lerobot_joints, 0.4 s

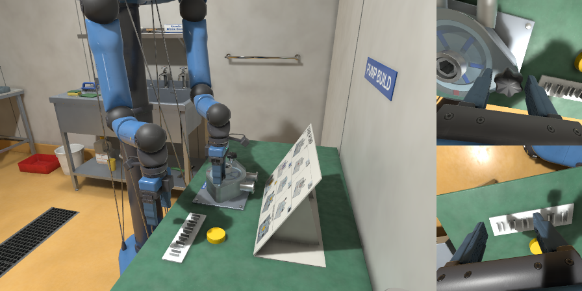R joints 21 4 99 0 -103 -43, 436 -350 115, 0 0 -100, -38 92 0, 75. L joints -39 17 81 0 -98 -116, 437 -75 109, 0 0 -100, 41 -91 0, 54. Torso joints 819. Base. Camera 995 -783 596, -57 72 -38, 79 62 -2
{"right_j1.pos": 20.8, "right_j2.pos": 4.0, "right_j3.pos": 98.8, "right_j4.pos": 0.3, "right_j5.pos": -102.8, "right_j6.pos": -43.1, "right_grip.pos": 80, "left_j1.pos": -39.1, "left_j2.pos": 16.8, "left_j3.pos": 80.8, "left_j4.pos": 0.1, "left_j5.pos": -97.6, "left_j6.pos": -116.4, "left_grip.pos": 58, "t1.pos": 818.8, "forward.pos": 0.0, "left.pos": 0.0, "turn_left.pos": 0.0}

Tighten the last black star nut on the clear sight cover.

{"right_j1.pos": 20.8, "right_j2.pos": 4.0, "right_j3.pos": 98.8, "right_j4.pos": 0.3, "right_j5.pos": -102.8, "right_j6.pos": -43.1, "right_grip.pos": 80, "left_j1.pos": -39.2, "left_j2.pos": 16.7, "left_j3.pos": 81.0, "left_j4.pos": 0.1, "left_j5.pos": -97.6, "left_j6.pos": -63.6, "left_grip.pos": 58, "t1.pos": 818.8, "forward.pos": 0.0, "left.pos": -0.1, "turn_left.pos": 0.0}
